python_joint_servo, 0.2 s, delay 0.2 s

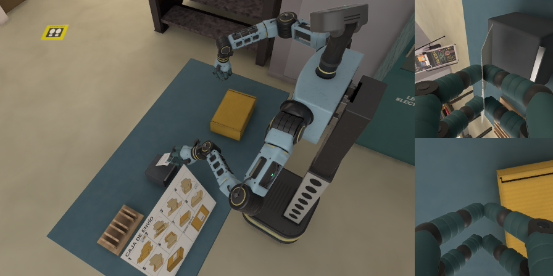R joints 80 26 -96 72 83 -77 -131, 555 -132 968, 3 -1 -100, -100 1 -3, 0, tips 18 -6 130, 19 7 130, -19 5 130, -19 -8 130. L joints -8 66 -27 115 -10 -54 76, 494 402 947, 77 32 -55, -58 -1 -82, 0, tips 19 4 130, 19 -7 130, -19 -6 131, -19 6 130. Torso joints 817. Base. Camera -34 831 2121, 32 -43 -84, -83 -55 -4
right.servo_j([1.397, 0.451, -1.674, 1.262, 1.440, -1.338, -2.291])
right.gripper.move(0.000)
right.move_thumb(0.018, -0.006, 0.130)
right.move_index(0.019, 0.007, 0.130)
right.move_middle(-0.019, 0.005, 0.130)
right.move_ring(-0.019, -0.008, 0.130)
left.servo_j([-0.136, 1.146, -0.469, 2.015, -0.174, -0.948, 1.334])
left.gripper.move(0.000)
left.move_thumb(0.019, 0.004, 0.130)
left.move_index(0.019, -0.007, 0.130)
left.move_middle(-0.019, -0.006, 0.131)
left.move_ring(-0.019, 0.006, 0.130)
torso.move(0.817)
base.move(0.000, 0.000, 0.000)

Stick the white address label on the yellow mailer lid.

right.servo_j([1.396, 0.448, -1.675, 1.271, 1.437, -1.338, -2.280])
right.move_thumb(0.018, -0.004, 0.130)
right.move_index(0.019, 0.003, 0.129)
right.move_middle(-0.019, 0.001, 0.129)
right.move_ring(-0.019, -0.005, 0.129)
left.servo_j([-0.120, 1.116, -0.485, 2.035, -0.186, -0.984, 1.315])
left.move_thumb(0.019, -0.004, 0.126)
left.move_index(0.019, 0.006, 0.124)
left.move_middle(-0.019, 0.011, 0.123)
left.move_ring(-0.019, -0.008, 0.124)
